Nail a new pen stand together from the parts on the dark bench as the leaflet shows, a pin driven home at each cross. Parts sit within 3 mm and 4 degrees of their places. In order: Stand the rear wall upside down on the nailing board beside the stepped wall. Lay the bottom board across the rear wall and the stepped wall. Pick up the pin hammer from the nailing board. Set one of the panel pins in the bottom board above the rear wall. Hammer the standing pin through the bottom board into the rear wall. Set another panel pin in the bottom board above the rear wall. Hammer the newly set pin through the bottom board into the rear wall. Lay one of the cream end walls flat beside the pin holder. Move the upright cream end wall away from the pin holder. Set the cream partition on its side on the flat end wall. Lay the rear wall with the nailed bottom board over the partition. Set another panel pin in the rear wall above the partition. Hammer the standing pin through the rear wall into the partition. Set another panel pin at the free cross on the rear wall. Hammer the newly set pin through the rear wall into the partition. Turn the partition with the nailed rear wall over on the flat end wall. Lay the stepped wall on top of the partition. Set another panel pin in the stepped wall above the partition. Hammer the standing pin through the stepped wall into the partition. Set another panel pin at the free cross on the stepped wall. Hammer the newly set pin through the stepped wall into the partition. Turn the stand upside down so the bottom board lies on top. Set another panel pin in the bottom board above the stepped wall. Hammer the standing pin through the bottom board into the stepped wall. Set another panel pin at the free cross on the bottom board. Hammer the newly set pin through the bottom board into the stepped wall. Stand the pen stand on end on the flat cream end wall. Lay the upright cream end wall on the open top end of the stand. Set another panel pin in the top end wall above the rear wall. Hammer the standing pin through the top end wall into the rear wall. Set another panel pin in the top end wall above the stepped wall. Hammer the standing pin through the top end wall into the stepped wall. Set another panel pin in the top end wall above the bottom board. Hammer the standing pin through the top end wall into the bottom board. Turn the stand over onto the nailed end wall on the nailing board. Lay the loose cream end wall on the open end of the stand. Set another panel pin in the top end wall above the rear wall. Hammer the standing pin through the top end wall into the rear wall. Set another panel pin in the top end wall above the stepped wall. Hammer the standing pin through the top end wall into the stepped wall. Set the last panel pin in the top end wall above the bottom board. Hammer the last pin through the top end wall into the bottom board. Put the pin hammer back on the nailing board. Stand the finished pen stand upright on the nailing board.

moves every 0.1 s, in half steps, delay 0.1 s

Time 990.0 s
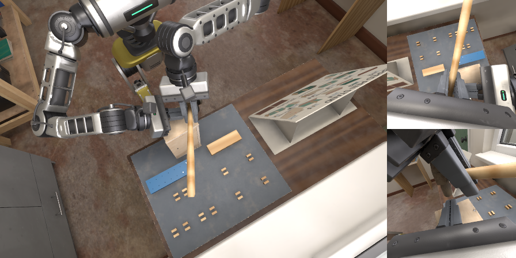C570 R490638313587541529531500405001e376643307 L491631302510590458400510498012e534595377

L496440499
hold
L498492502
L504536499
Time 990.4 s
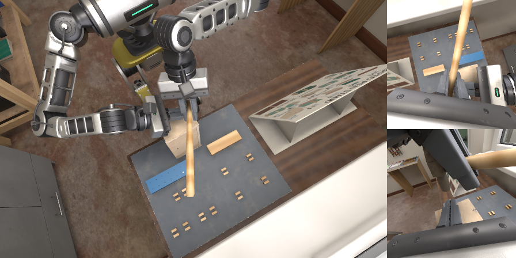C570 R490638313587541529531500405001e376643307 L491625302509590457400509498012e533593377

L504538497
L500528500
L500520500
hold
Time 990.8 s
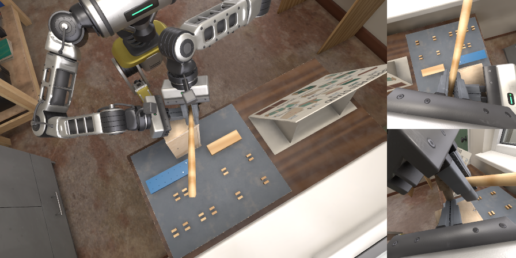C570 R490638313587541529531500405001e376643307 L492632302509590457400509498012e534597377

hold
L500508498
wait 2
L498486498
L498464498
L498448500
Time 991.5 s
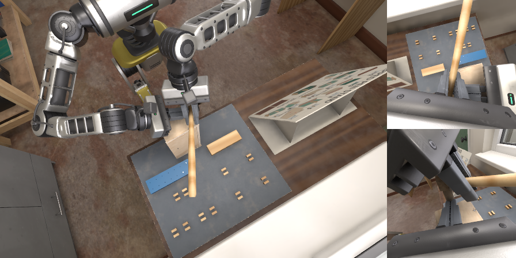C570 R490638313587541529531500405001e376643307 L491631302509590458400509498012e534596377

L498450502
L498470500
hold
hold
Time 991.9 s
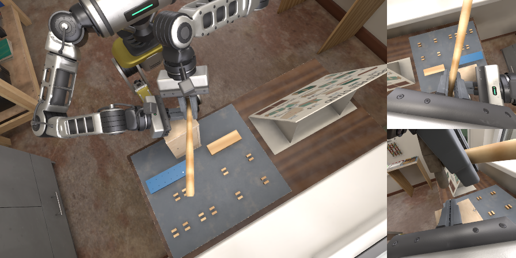C570 R490638313587541529531500405001e376643307 L491622302509590458400509498012e532592377

hold
hold
L505570497
L509616496498500502500
L504530499
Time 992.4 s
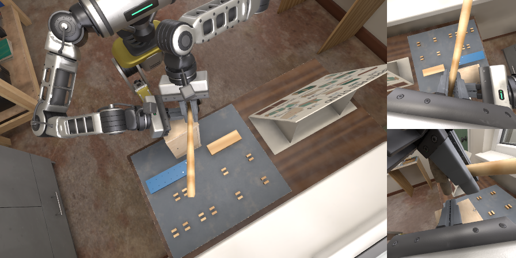C570 R490638313587541529531500405001e376643307 L491631302509590458400509498012e533594377

L494440501
L496492493
L506578499
L506528499
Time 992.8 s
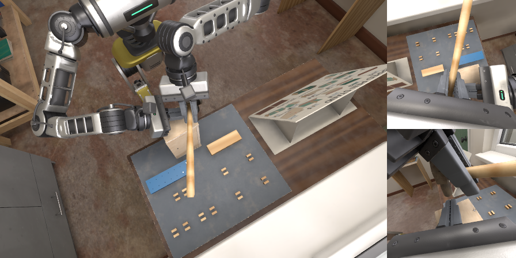C570 R490638313587541529531500405001e376643307 L491631302509590457400509498012e534595377

L496440499
L496494493
L504578501
L506526501
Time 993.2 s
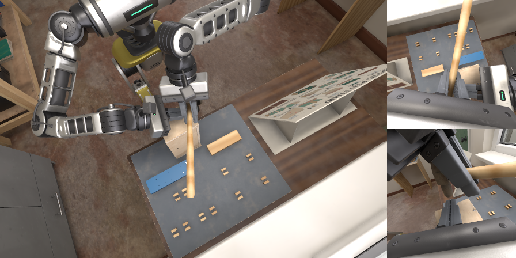C570 R490638313587541529531500405001e376643307 L491631302509590457400509498013e534595377

L496432501
L493436493
L498494502
L504542499
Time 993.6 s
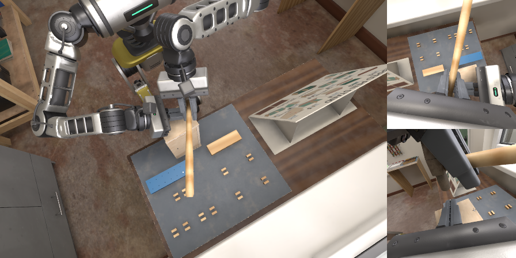C570 R490638313587541529531500405001e376643307 L491624302509590457400509498012e533593377

L504544497
L500534500
L500522500
hold
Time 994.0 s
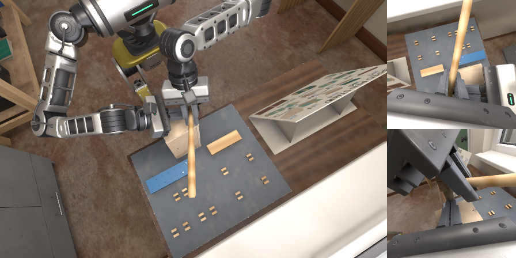C570 R490638313587541529531500405001e376643307 L491632301508590457400508498012e535597377

hold
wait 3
L500488500
L498466500
L498450500
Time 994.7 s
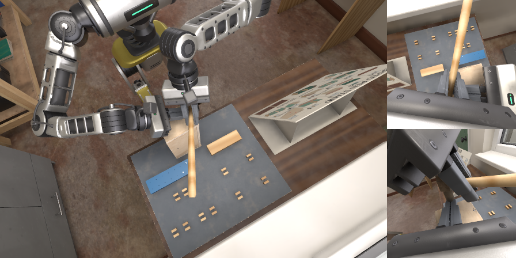C570 R490638313587541529531500405001e376643307 L491631302508590457400508498012e534597377

L498452502
L500470502
L500488500
hold
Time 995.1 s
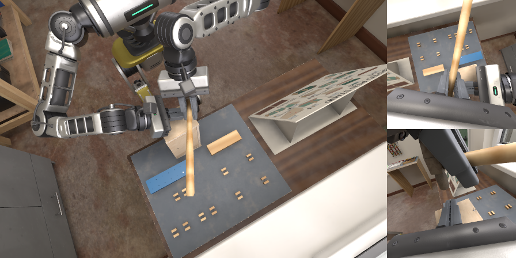C570 R490638313587541529531500405001e376643307 L491623302508590457400508498012e533593377

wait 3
L502500498
hold
hold
L500500500
